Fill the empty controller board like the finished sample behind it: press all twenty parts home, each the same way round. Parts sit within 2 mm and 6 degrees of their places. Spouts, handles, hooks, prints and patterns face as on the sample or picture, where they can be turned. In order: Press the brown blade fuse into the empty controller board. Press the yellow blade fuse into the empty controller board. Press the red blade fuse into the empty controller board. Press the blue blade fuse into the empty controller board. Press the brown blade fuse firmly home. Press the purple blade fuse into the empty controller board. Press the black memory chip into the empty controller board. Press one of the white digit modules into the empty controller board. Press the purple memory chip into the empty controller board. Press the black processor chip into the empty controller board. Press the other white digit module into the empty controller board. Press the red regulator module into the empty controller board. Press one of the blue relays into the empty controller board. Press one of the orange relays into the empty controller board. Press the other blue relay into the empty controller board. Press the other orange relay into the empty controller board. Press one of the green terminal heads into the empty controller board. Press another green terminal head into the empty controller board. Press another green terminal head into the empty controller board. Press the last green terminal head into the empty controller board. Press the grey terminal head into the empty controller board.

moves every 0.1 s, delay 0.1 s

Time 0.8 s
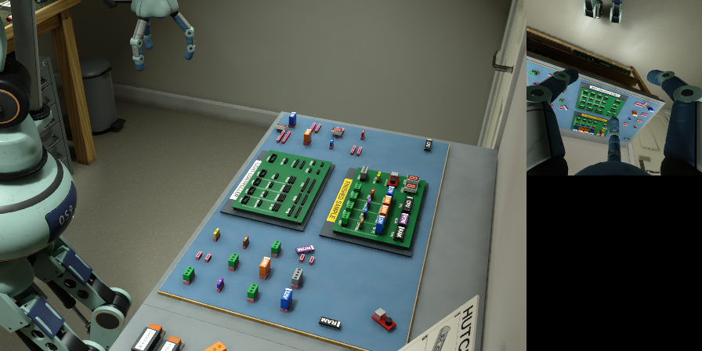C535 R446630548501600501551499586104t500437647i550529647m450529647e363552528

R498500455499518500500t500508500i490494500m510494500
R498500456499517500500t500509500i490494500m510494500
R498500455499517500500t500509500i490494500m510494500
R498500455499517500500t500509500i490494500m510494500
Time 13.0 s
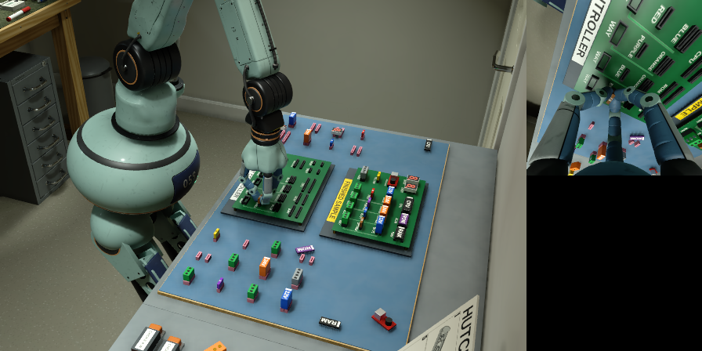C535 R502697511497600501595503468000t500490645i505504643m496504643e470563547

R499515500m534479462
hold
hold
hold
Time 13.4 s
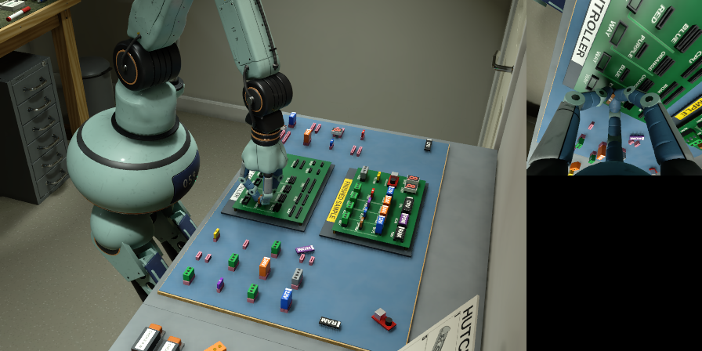C535 R502697510497600501595503468000t500490645i505504643m496503642e470563547

hold
hold
hold
hold
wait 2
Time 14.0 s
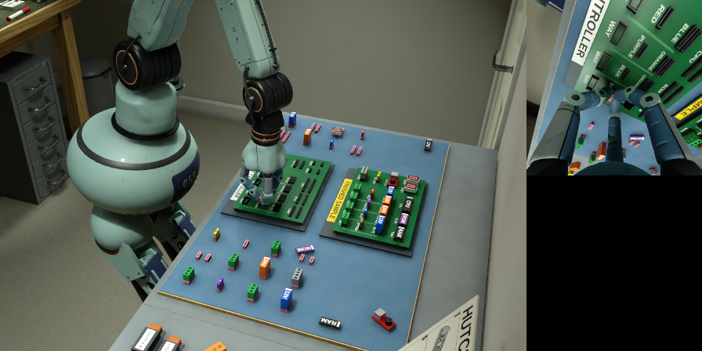C535 R502697510497600501595503468000t500490645i505504643m496503642e470563547

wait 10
R499516501
R499517501
hold
Ri465479462m534480463
hold
Ri465479463
Rt500532476i467480467m532481468
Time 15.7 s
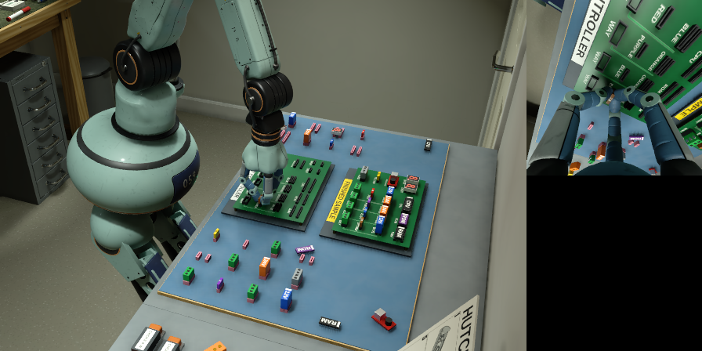C535 R502697511497600501595503468000t500490645i505504642m496503642e470563547

R498509500t500516491i483490488m517490488
R498499500t500499500i499500500m500500501
R499496501t500497500i502501500m498501500
R499497501t500496499i503501499m497501499
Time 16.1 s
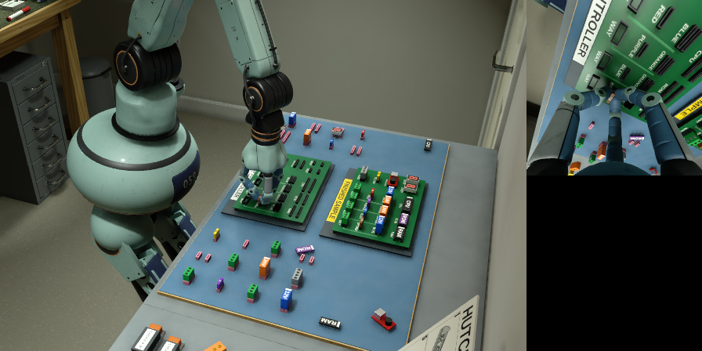C535 R502697510497600501595504468003t500488646i507505644m495505644e470563547

Rt500494499i505502500m493502500
Rt500494501i507503502m491503502
Ri507503503m489504504
hold
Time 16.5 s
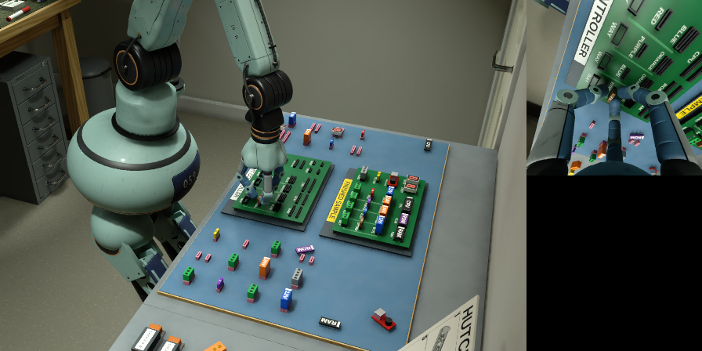C535 R501696511497600501595504468016t500481646i512508644m488508644e469562548

R500496500i503502502m497502502
R500490500i502501501
R500491500
hold
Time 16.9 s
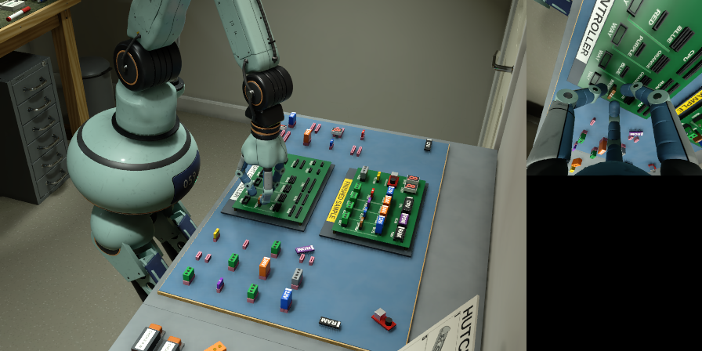C535 R502693511497600501595503468024t500480647i516510647m483510647e468561549

Ri501500500
hold
Rt500502500i498499500m503498500
R499498500t500505500i496497500m505497500
R499495499500501498500
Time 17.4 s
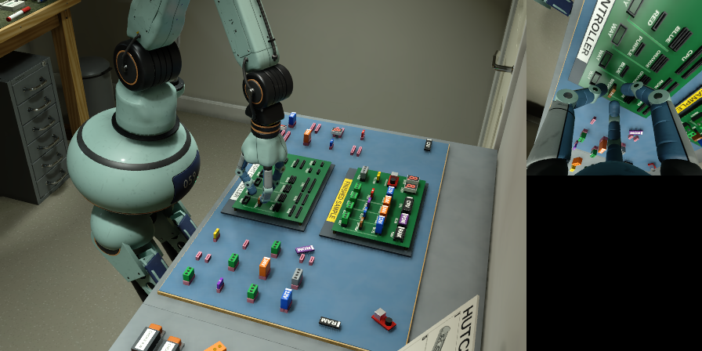C535 R502693511497600501595504468023t500480647i517510647m483510647e467561549

R499495499t500505500i495497500m505497500
R498498499499501498500t500505500i495498500m505497500
R498500499t500505500i495498500m505497500
R499501499500501499500t500505500i495497500m505497500
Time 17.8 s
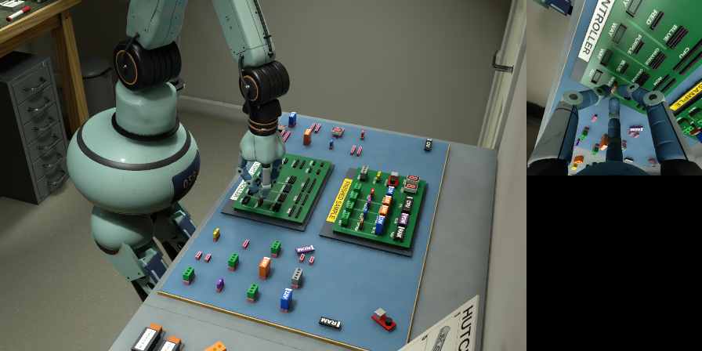C535 R501691510499600500594501467011t500487647i512507647m489507647e465560551

R500504500t500505500i495497500m505497499
R500509500t500505500i495497500m505497499
R500512500i497498499m503498499
R499514501t500504498i494497497m506497497
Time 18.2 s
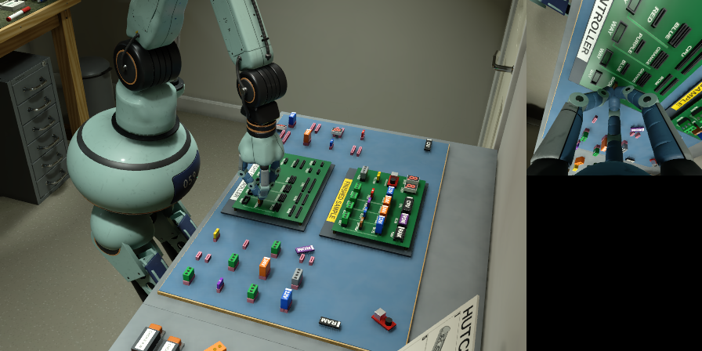C535 R501693510500600500594500466000t500492647i507504647m494504647e466560550

R499516501t500505497m506497497
R498516501
R498516501t500515492i484493491m517492491
Rt500528481i469484474m531484474
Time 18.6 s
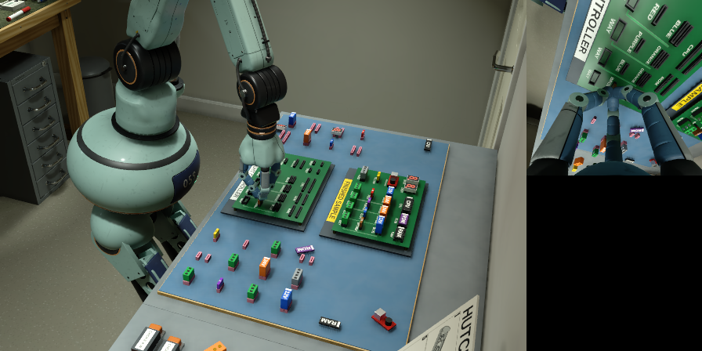C535 R501693510501600500594499466000t500491647i506501645m494501645e467561549

Rt500538469i459479455m541479455
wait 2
R499516502i460480457
R499517502
hold
R499518502
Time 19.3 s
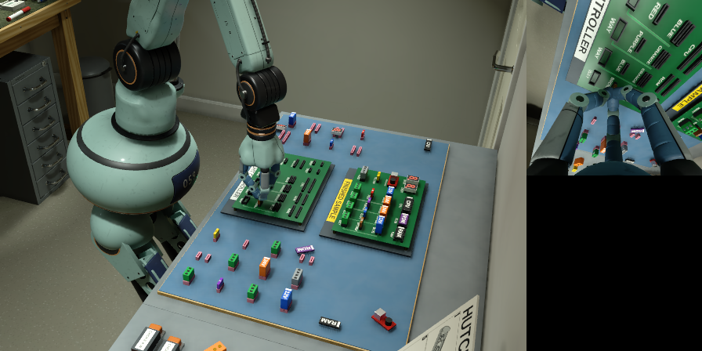C535 R501694510501600499594499466000t500493646i505500644m496501644e467561549

hold
Rm539479457
R498517502
R498509502
R499497502
R499493501t500536470
Ri460479456m540479455
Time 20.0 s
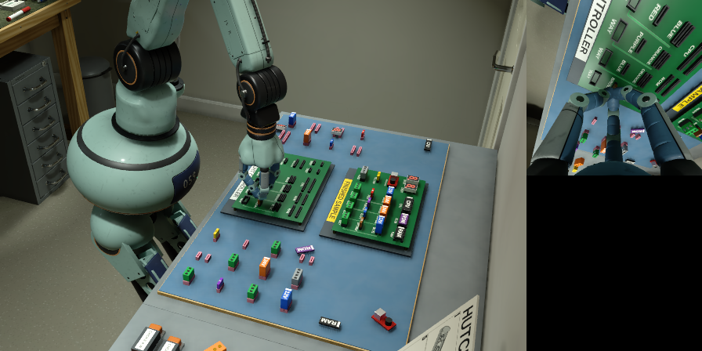C535 R501693510500600500594500466000t500493646i505501644m496501644e466561550

R500498500i460479455
hold
hold
R496496496t500530476i465482465m535481465
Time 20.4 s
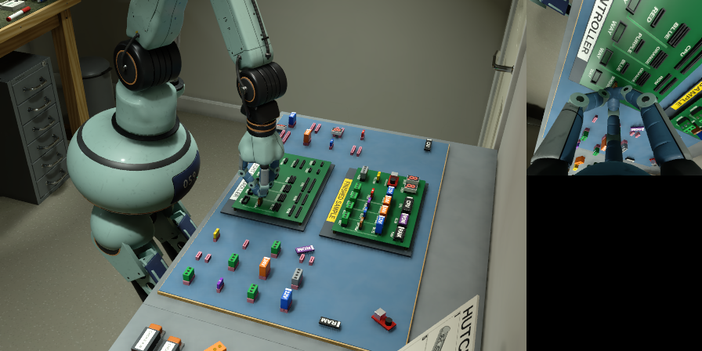C535 R501692510500600500594500466000t500493646i505501645m496501645e466560550

R491491491t500513490i484493487m516492487
R483490482t500493499i506505500m493505500
R475493473t500488500i512509502m487508502
R470498468t500489501i512508503
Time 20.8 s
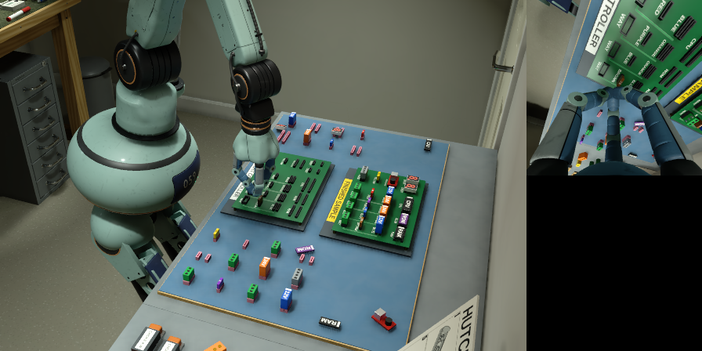C535 R497689506500600500594500466000t500491646i506501644m495502644e463559550

R469501467t500493501i509506502
R471506468i504502501
R473512471i501501500m499501500
R481516480499501501500
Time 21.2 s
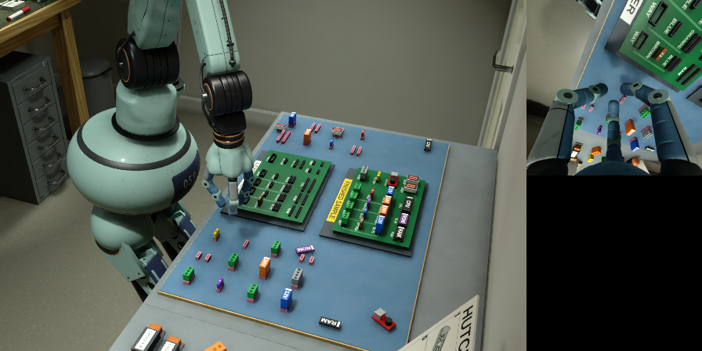C535 R484689492501600501594500466023t500480646i517509647m483509647e460560544

R492517491
R498512498t500501500i499500500m501501500
R500505500
hold
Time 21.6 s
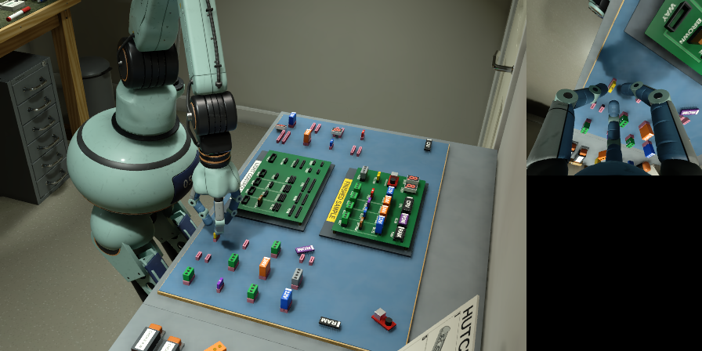C535 R479695486500600500594500465023t500480646i517509647m483509647e461563537

hold
R500505500
R499509500
R499510500
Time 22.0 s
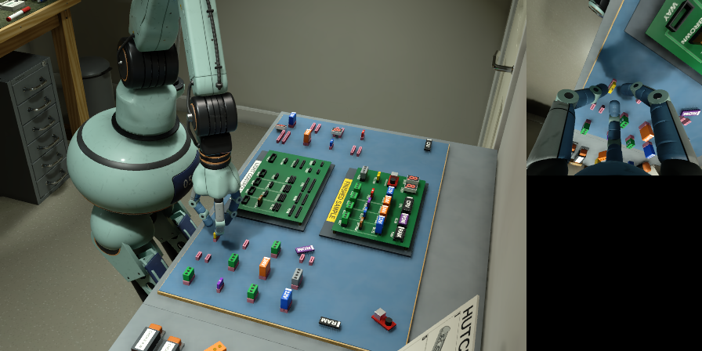C535 R479696487500600500594500465022t500481646i517509647m484510647e462564536

R500508500t500504500i496498500m504497500
R501506500
R500504500t500504500i495498500m504497500
R500502500t500504500i495497500m505497500
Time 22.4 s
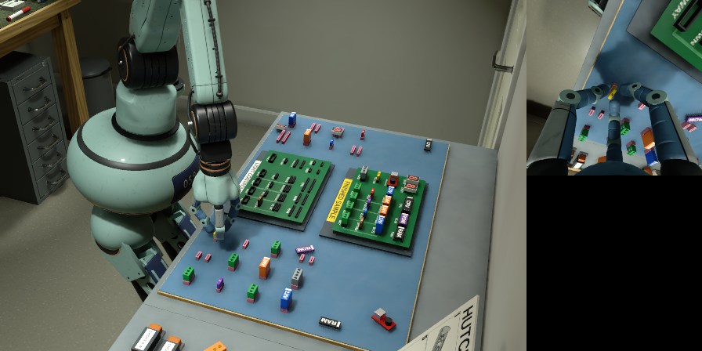C535 R479700486500600500594500465017t500484646i514508647m486508647e463565534

Rt500504500i495497500
Rt500504500i495497500m505497500
Rt500499500i499499500m505497500
Rt500503498i496497497m504497497
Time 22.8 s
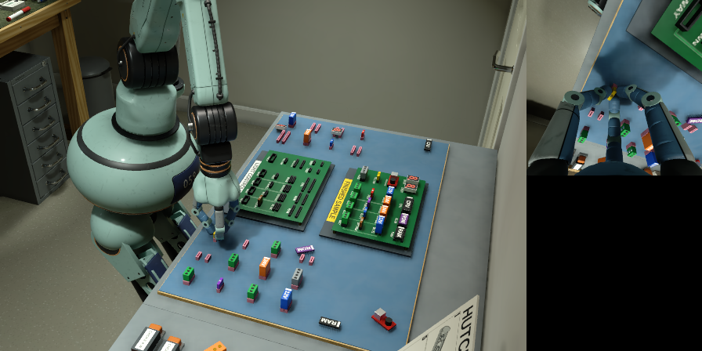C535 R479700487500600500594500465008t500487647i510506647m490506647e463566534

Rt500505497i494496496m505497496
Rm503498497
R500495500t500506498i497497499m501498499
R501488502t500505498i499497499
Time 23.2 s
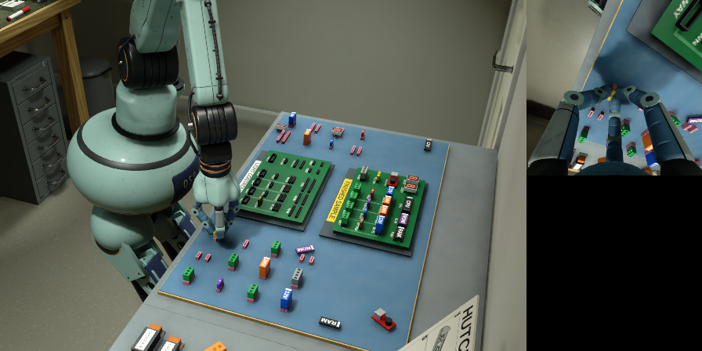C535 R479700486500600500594500465004t500487646i507505646m493505646e463566534

R506481511m501497499
R513478523
R519482534501499501500
R523488541
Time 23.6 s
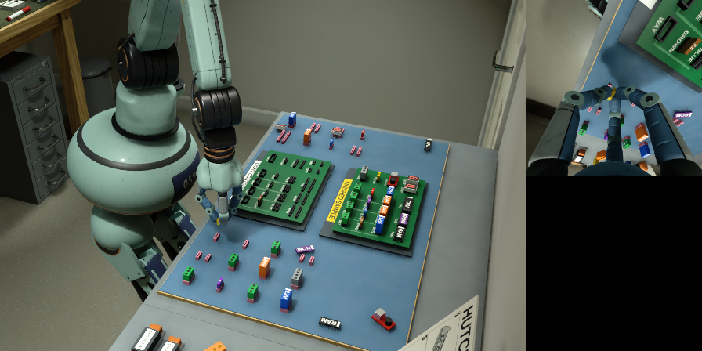C535 R481693491500600500594500465004t500488646i507505646m493505646e461561541

R526493543i499496499m501496499
R526496544t500505498
R526499545i498495499
R526500545501500501500i498495498m502495498
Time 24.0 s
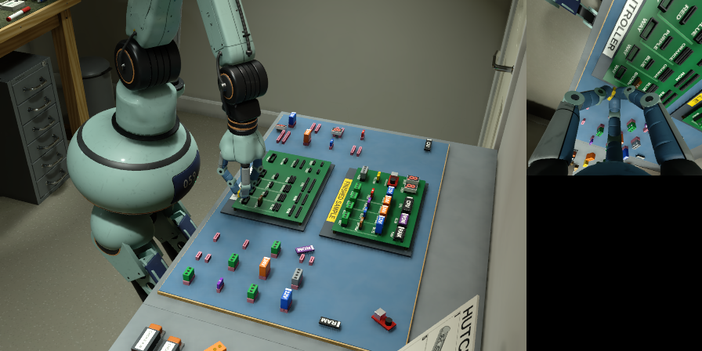C535 R492689510499600500594501466004t500488646i507505646m493505646e461558553

R526500545
R526501546
R526501545
R526501544501500500500
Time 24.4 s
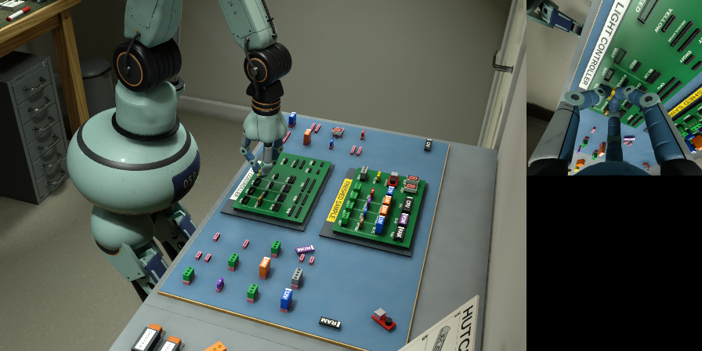C535 R504689529497600500594503466004t500487647i507505646m493504646e462557559

R526502543
R524504541501500500500
R517508529
R511511516501500500500t500506497i499496499m501496499
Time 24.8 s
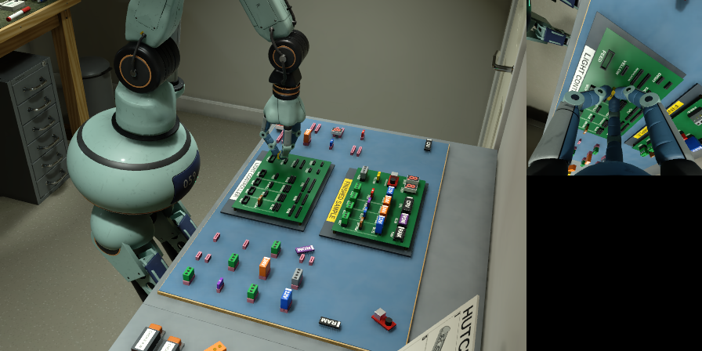C535 R514690548497600500594503466004t500487647i507505646m493504646e466558563

R505508506i500497499m500497499
R501503502
Rt500505498
hold
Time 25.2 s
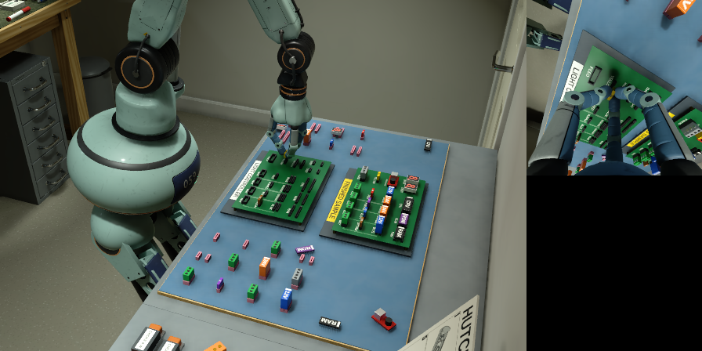C535 R517693552496600501594504466004t500487647i507505646m492505646e470559563

R500501500
R501502501
R501503502
R500504501
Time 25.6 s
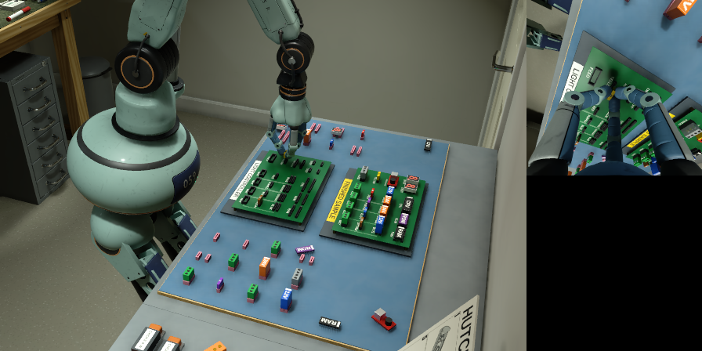C535 R517693553497600501594503466005t500487647i507505646m492505646e470559563

R500505501
R500503500
R500502500
Rt500506497
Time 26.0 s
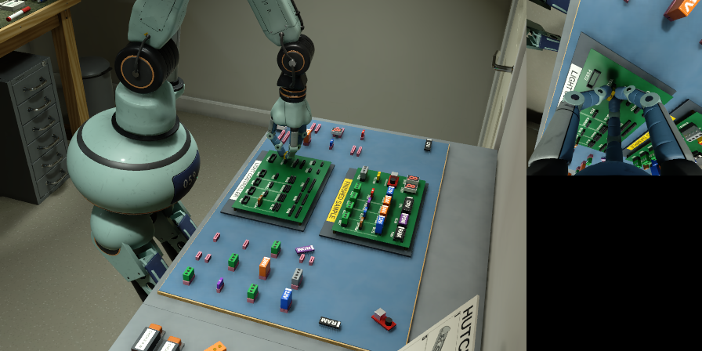C535 R517695553497600501594504466004t500487647i507505646m493504646e472560563

Ri499496499m501497499
Rt500511495i495493497m505493497
R500503500t500522487i481485485m519485485
R500505500t500533476i468478468m532479468
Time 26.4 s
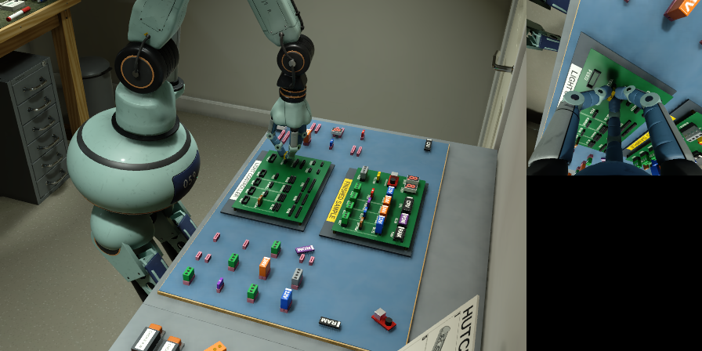C535 R517695553497600501594503466004t500488646i507505646m493504646e472560563

R500507500t500537470i464476458m536477459
R500510500i465476459m535477460
R500512500t500534473i463478457m536478458
R500514499m536478459
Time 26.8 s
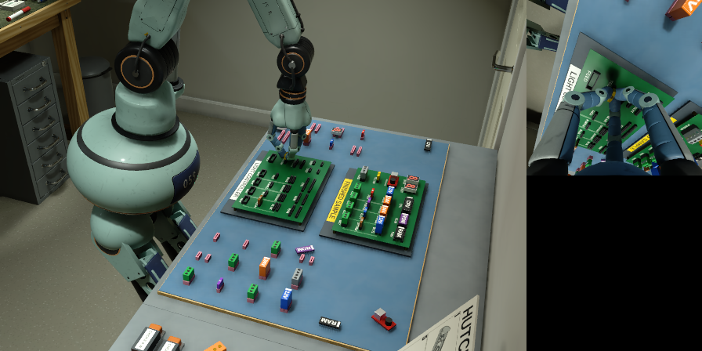C535 R517696553497600501594503466000t500490645i505504645m496504644e473560563

R500513499
Ri464478459
hold
hold
